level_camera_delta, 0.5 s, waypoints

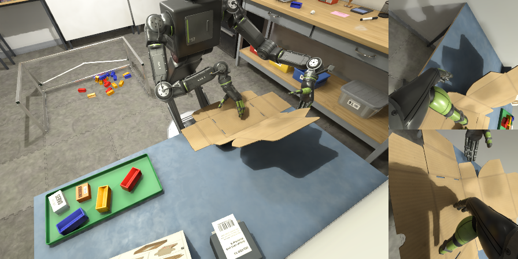R 160 738 796, -23 94 -27, 90 10 -42, 96, tips 15 -12 123, 21 105 125, 4 106 125, -13 107 122, -28 104 102. L 458 666 742, -85 21 -49, -46 -75 48, 96, tips 15 12 123, 21 -106 124, 4 -107 125, -12 -106 122, -28 -105 102. Base. Camera 760, -3 74 67, 100 4 0

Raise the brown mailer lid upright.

R496507501502499504492t500501501i504487503m501499500r500500500 L445511491504501502500t500500500i499500500m500501500r500501500l500500500 B500499500
